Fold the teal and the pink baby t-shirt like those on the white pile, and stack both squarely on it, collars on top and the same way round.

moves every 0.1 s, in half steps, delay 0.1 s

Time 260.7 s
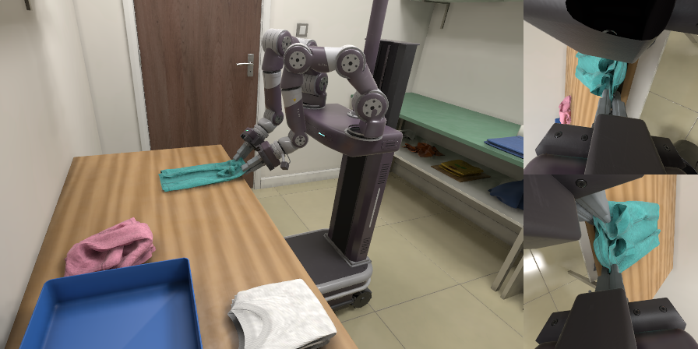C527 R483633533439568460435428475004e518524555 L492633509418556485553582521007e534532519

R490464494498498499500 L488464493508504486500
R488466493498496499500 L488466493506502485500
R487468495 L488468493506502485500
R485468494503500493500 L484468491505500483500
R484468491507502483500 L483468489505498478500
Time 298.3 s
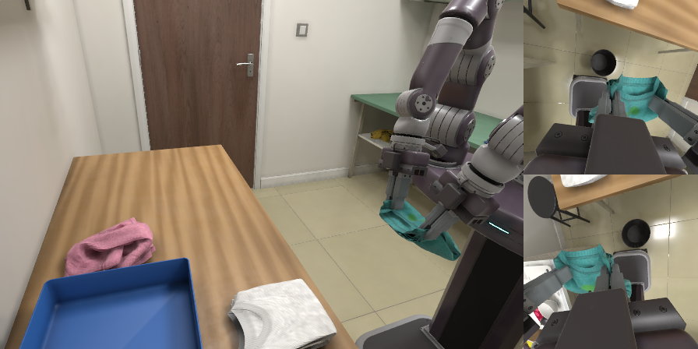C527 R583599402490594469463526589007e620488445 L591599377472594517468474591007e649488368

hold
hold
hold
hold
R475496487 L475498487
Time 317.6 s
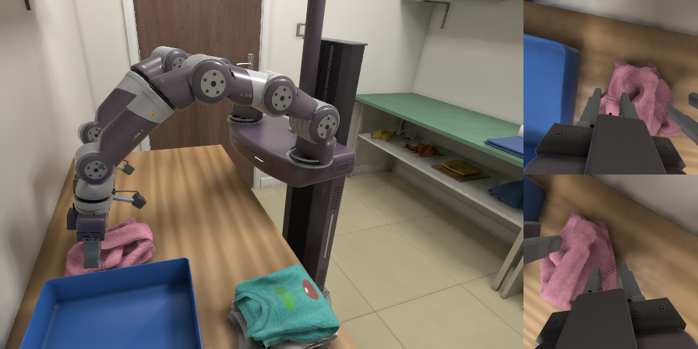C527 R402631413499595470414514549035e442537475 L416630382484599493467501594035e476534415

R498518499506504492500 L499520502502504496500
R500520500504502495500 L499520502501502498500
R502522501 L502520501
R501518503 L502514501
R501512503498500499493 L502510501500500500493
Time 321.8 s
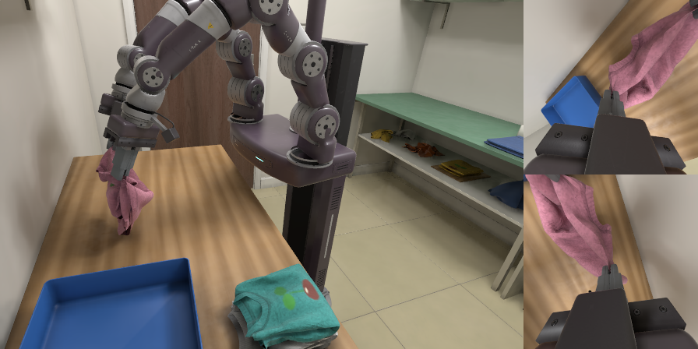C527 R409586440473592470407467484003e465496501 L430586402465592484552534579003e504496435

R523448538504490517500 L529446534485516505500
R523446538504490517500 L531448535485516505500
R526446537504488517500 L533448535485516505500
R530448538504488517500 L535448536485518505500
R531448539503488519500 L537448537485518505500
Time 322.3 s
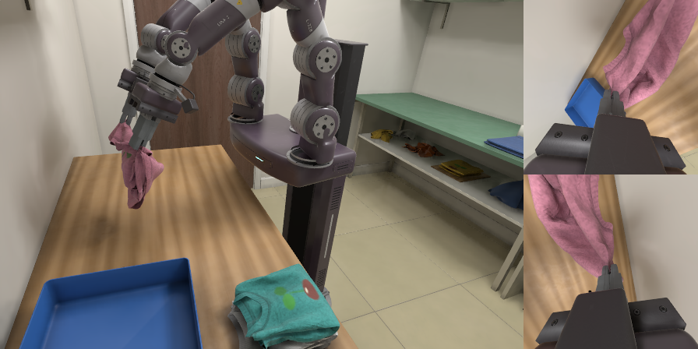C527 R416572450462587469416453473003e477488514 L438572411456587477561548564003e520488444

R533448540503488519500 L538448540484516506500
R535448541504488517500 L540448540484516506500
R535448541504488517500 L540446540485516505500
R534450538504490517500 L537450537488516504500
R521468522502494510500e525502534 L523470523492510503500e541492506
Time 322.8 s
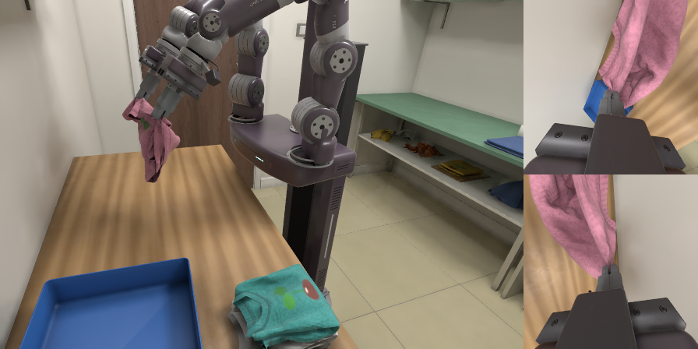C527 R424558461451580466429441462003e492485531 L448558422447580472566560545003e541485450

Re507494509 L508490508e511494500
Le500498500
R496502498
hold
hold
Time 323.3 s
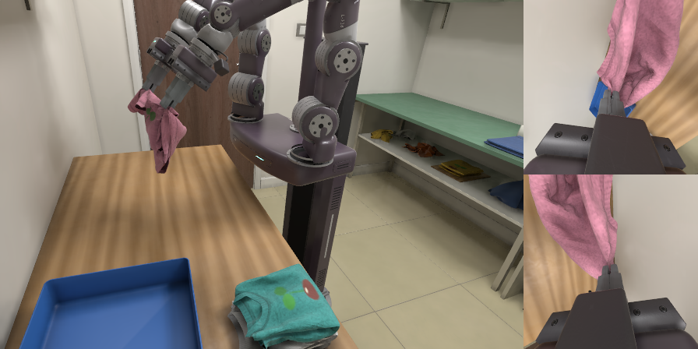C527 R427554464449579465432439460003e495484536 L451554425445579471568562540003e546484451

hold
hold
hold
hold
hold
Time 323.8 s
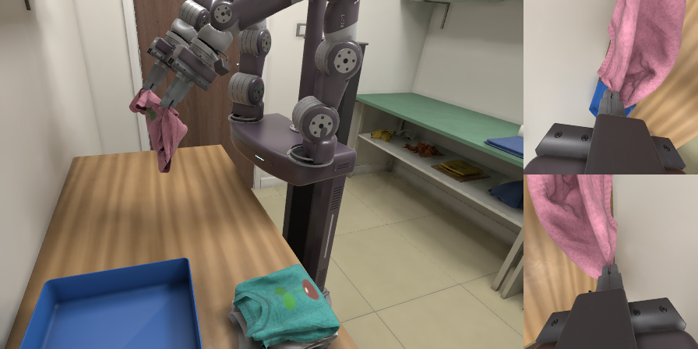C527 R427554464449579465432438460003e495484536 L451554425445579471567562540003e546484451

hold
hold
hold
hold
hold
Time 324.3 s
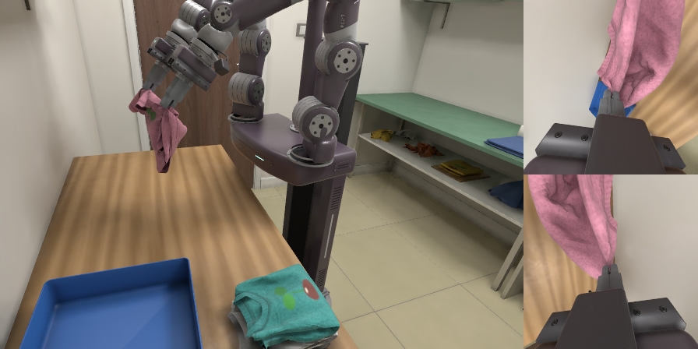C527 R427554464449579465432438460003e495484536 L451554425445579471567562540003e546484451

hold
hold
hold
hold
hold
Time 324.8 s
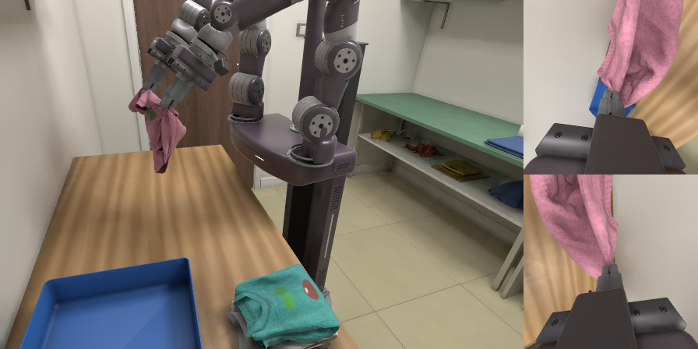C527 R427554464449579465432438460003e495484536 L451554425445579471567562540003e546484451

hold
hold
hold
hold
hold
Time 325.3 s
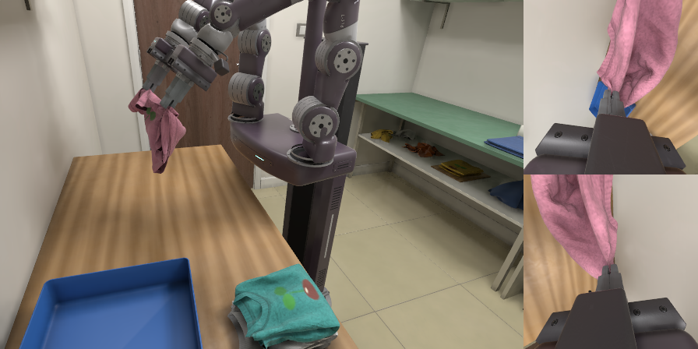C527 R427554464449579465432438460003e495484536 L451554425445579471567562540003e546484451

hold
L500498500500500500522
hold
hold
hold
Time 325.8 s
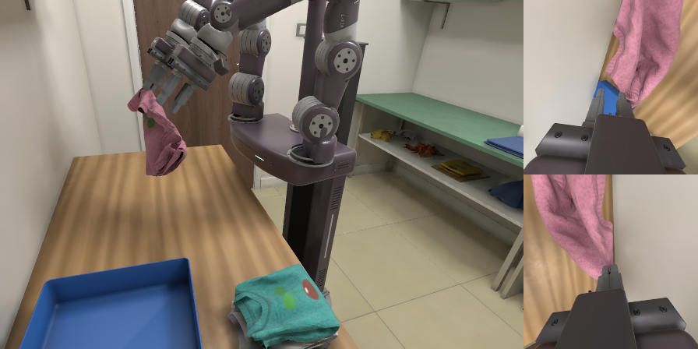C527 R427554464449579465432438460003e495484536 L451554425445579471567562540025e546484451

L502500501500500500525
hold
hold
hold
L502498501500500500505
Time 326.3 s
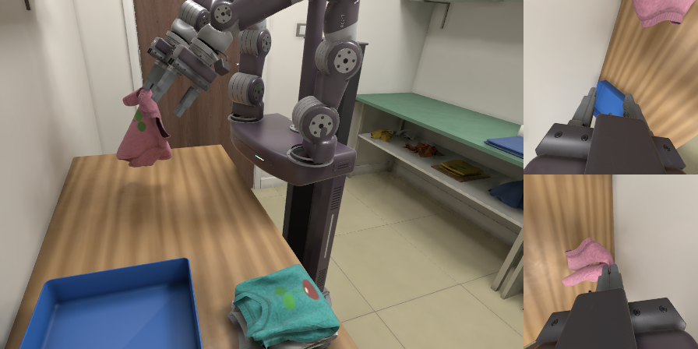C527 R427554464449579465432438460003e495484536 L451554425445579471568562540050e546484451

L506494500
L513490499500500500505
L521488496
L521488496
L512492498
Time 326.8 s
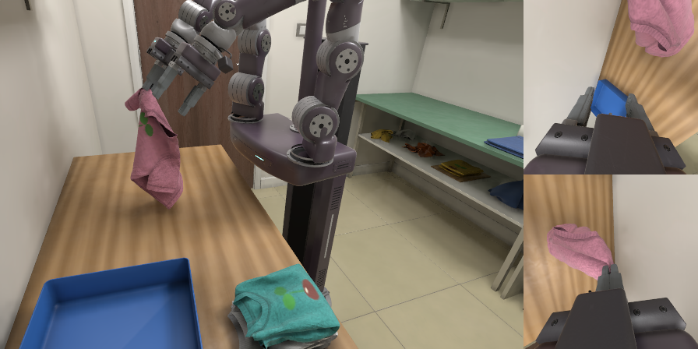C527 R427554464449579465432439460003e495484536 L453552424445579471567562540060e549484452

hold
hold
hold
hold
hold
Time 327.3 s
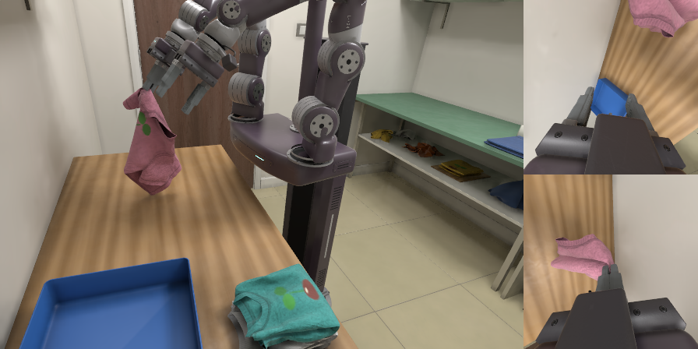C527 R427554464449579465432439460003e495484536 L455552424445579471568562540060e551485452

hold
hold
hold
hold
hold
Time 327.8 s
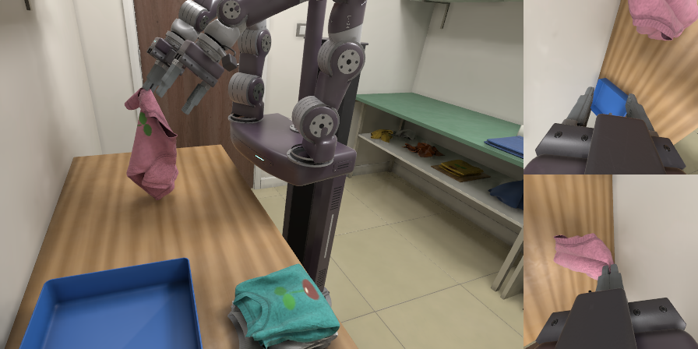C527 R427554464449579465432438460003e495484536 L455552424445579471568562540060e551485452

hold
hold
hold
hold
hold
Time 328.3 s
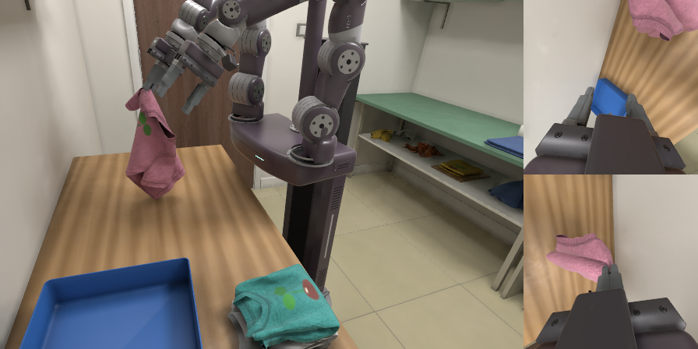C527 R427554464449579465432438460003e495484536 L455552424445579471568562540060e551485452

hold
hold
hold
hold
hold
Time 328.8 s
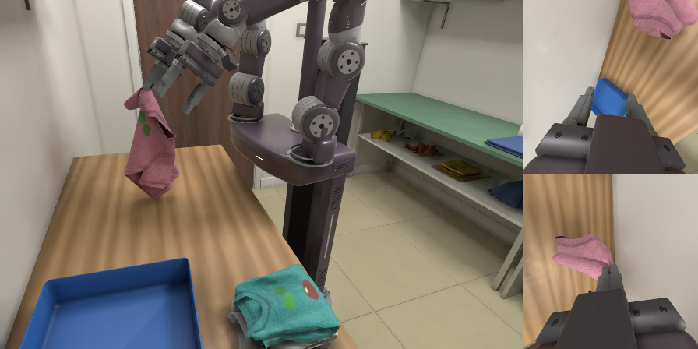C527 R427554464449579465432438460003e495484536 L455552424445579471568562540060e551485452

hold
hold
hold
hold
hold
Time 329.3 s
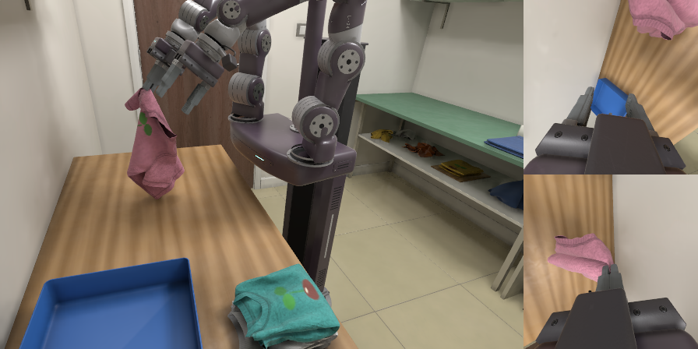C527 R427554464449579465432438460003e495484536 L455552424445579471568562540060e551485452

hold
hold
hold
hold
hold
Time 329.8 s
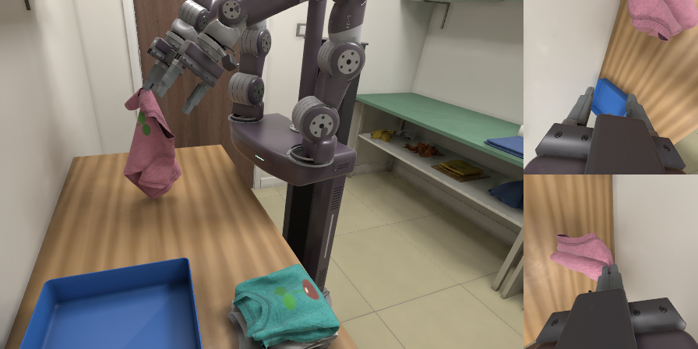C527 R427554464449579465432438460003e495484536 L455552424445579471568562540060e551485452

hold
hold
hold
hold
hold
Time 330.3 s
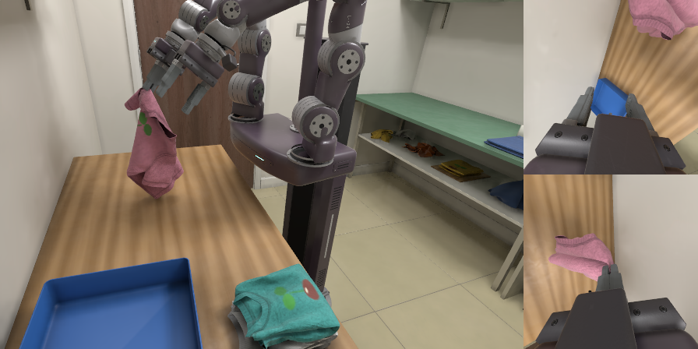C527 R427554464449579465432438460003e495484536 L455552424445579471568562540060e551485452

hold
hold
hold
hold
hold
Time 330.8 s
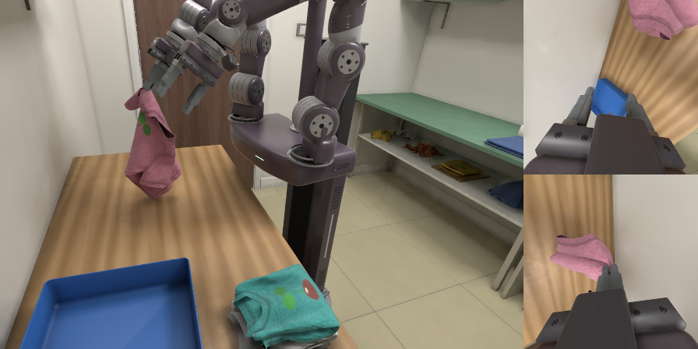C527 R427554464449579465432438460003e495484536 L455552424445579471568562540060e551485452

hold
hold
hold
hold
hold
hold
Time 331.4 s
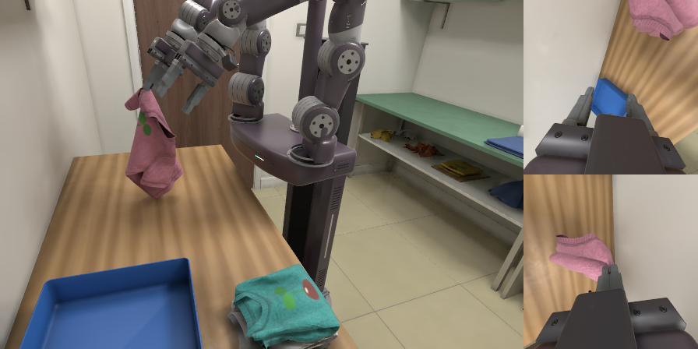C527 R427554464449579465432438460003e495484536 L455552424445579471568562540060e551485452

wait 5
R501498498
R499498497 B499500500
R498498495 B498500499
R497498492 B496499498
R496498490499498502500 B495499497
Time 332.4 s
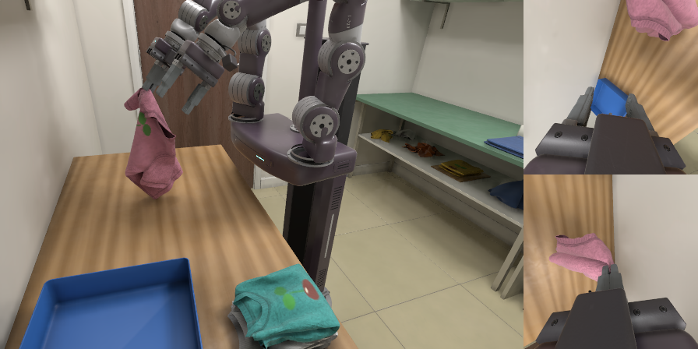C527 R427554464449579466432439460003e495484535 L455552425445579472568562540060e551485452

R494498489 L502498501 B494498497
R493498486500498500500 B493498497
R490498483500498500500 B492498496
R489498480 B491498495
R490500478500496500500 B490498495
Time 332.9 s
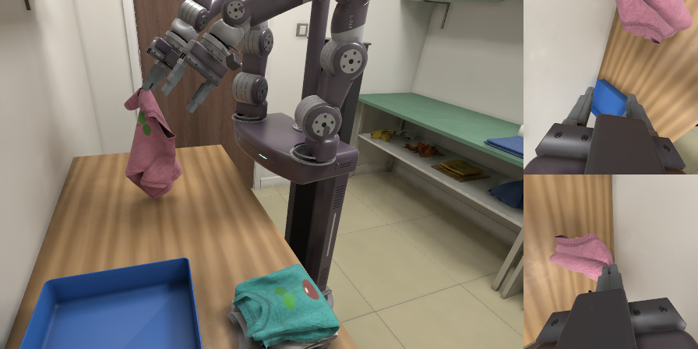C527 R427554464449579465432438460003e496484535 L457552428445579472568562539060e553485455

R488498478 B488498494
R487498475499498502500 B487498494
R486498472499496502500 B487497493
R484498470 B487497493
R482498471500496500500 B486497493
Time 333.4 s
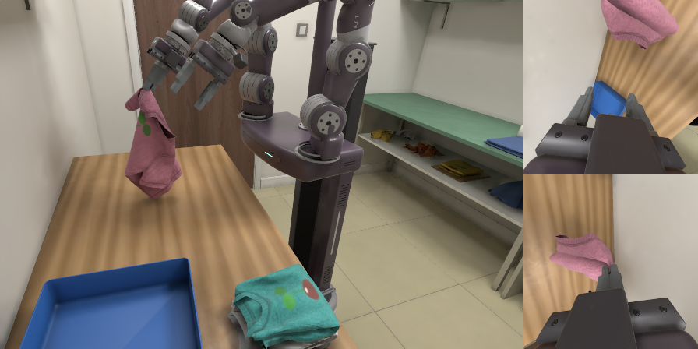C527 R427554463449579465433438459003e497484534 L460552435444579474569562538060e557485458

R483498469 B485497493
R483498467499496502500 B484496492
R483498467 B484496492
R482498466497496501500 B484497492
R480498466498496499500 B484497492
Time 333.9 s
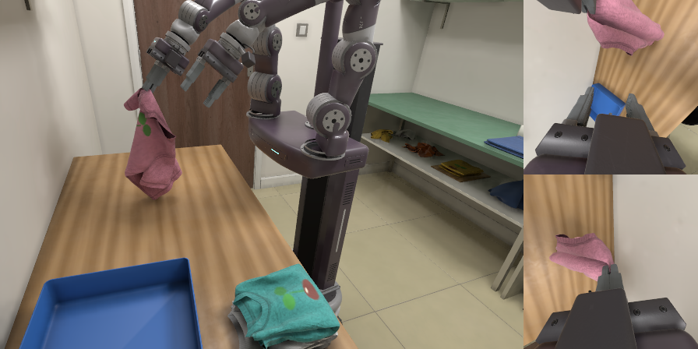C527 R427554463449579466433439459003e498486533 L465552443443579475570562536060e562485463

R482498464500496500500 B484496491
R482498464499496502500 B484496491
R481498468499496502500 B484497492
R481498468 B484497492
R483498467500496500500 B484496492
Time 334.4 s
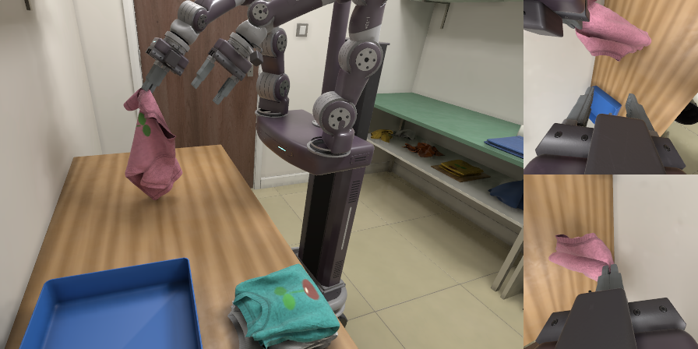C527 R427554463449579465433439459003e499488533 L469552451443579477571562533060e567485469

R483498467 B484496492
R484498470497496501500 B485497493
R484498470 B486497493
R486498470499496502500 B487497493
R485498474 B487497494
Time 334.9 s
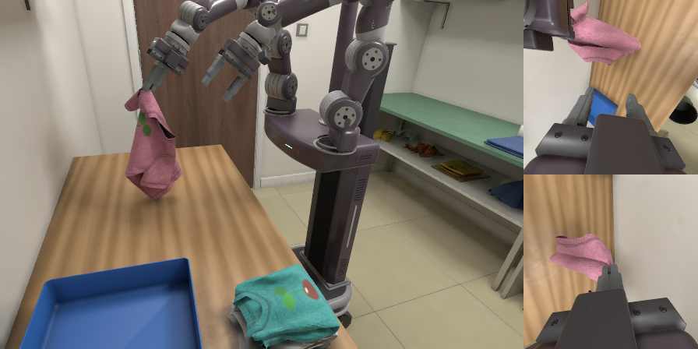C527 R427554463449579465433438459003e501492533 L474552458442579479572562531060e573485473

R486498477500498500500 B488498494
R490498478500498500500 B489498494
R491498479 B490498495
R491498481499498502500 B491498496
R491498485 B492498496
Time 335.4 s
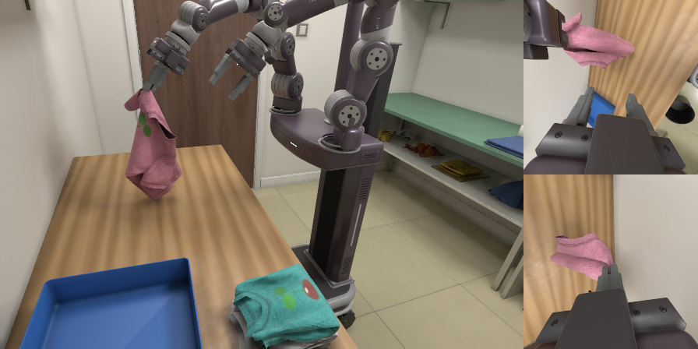C527 R427554463449579465433439459003e502495533 L478552463442579480573562530060e577485477

R492498488500498500500 B493498496
R495498491 B495499497
R497498492 B496499498
R497498492 B497499499
R499498497499498502500
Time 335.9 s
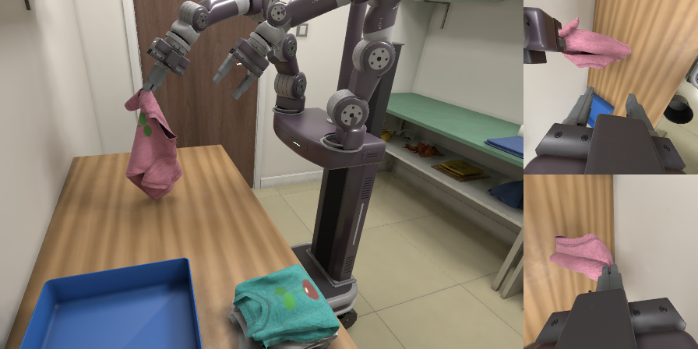C527 R427554463449579465433439459003e503498533 L480552466441579481573562529060e579485479

hold
hold
hold
hold
hold
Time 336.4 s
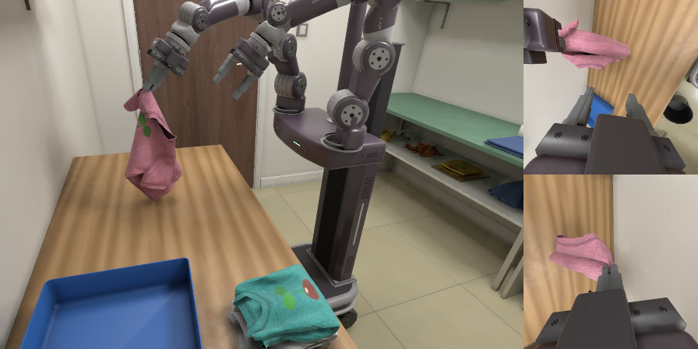C527 R427554463449579465433438459003e503498533 L480552466441579481573562529060e580485479

hold
hold
hold
hold
hold
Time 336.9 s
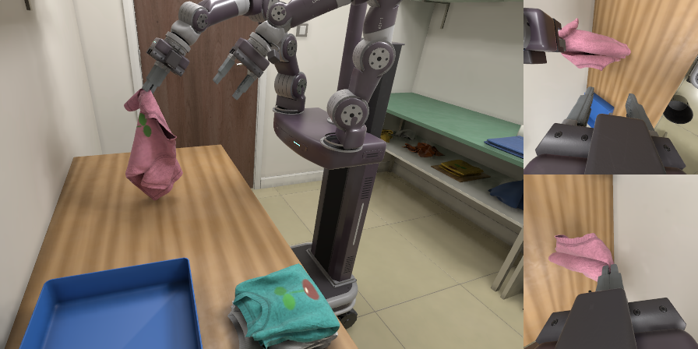C527 R427554463449579465433438459003e503498533 L480552466441579481573562529060e580485479

hold
L484512506511494505500
L467528512521486511500
L460534514525484513500
L462532514525484513500e454494500
L464532513527482513500e454496500
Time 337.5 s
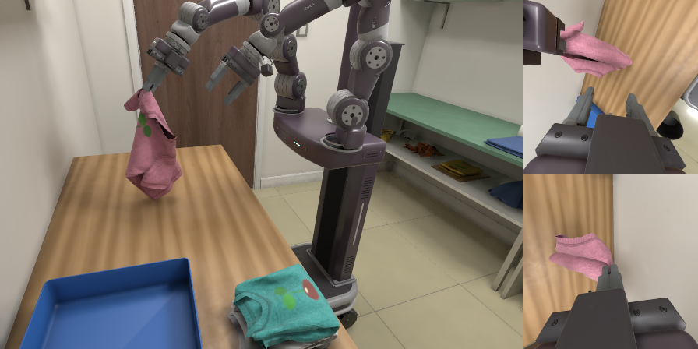C527 R427554463449579465433438459003e503498533 L473558468437577486565561545060e573484479

L467532512528482512500e457500499
L470534509528482512500e458506498
L471532507527482513500e458506498
R502498501 L474532506528482512500
L474530506528482512500
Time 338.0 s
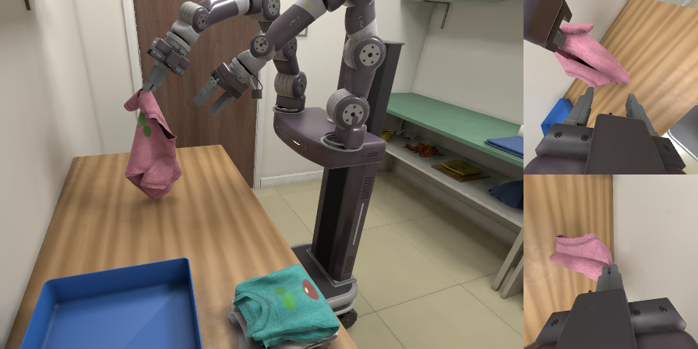C527 R427554463449578465433438459003e503497533 L464567470431572493549553569060e561485478

L475530503528482512500
L478530502528482512500
L480530500528480512500
L481530499526480511500
L484528498526480511500
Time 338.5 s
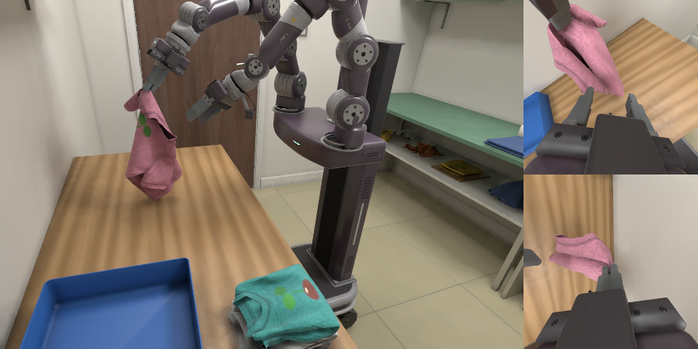C527 R427554463449579465433438459003e503497533 L457575470424565498529537588060e549487477

L484528496528480510500
L487526495528480510500
L488526493526480511500
L491526490526480511500
L494526489528480512500
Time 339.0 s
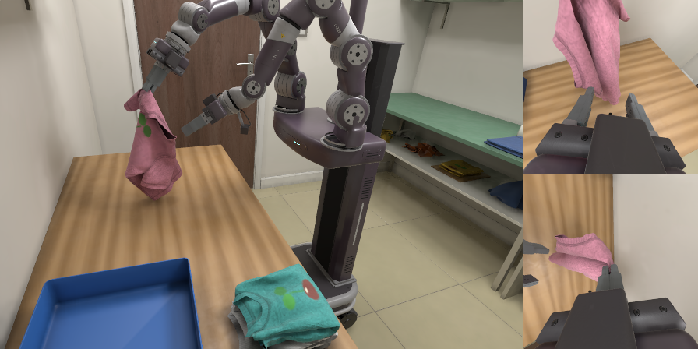C527 R427554463449579465433438459003e503497533 L452583468418558498508515599060e539492475

L496524490526480511500
L498524488526480511500
L499524487525480513500
L500522485525480513500
L502522484526480511500
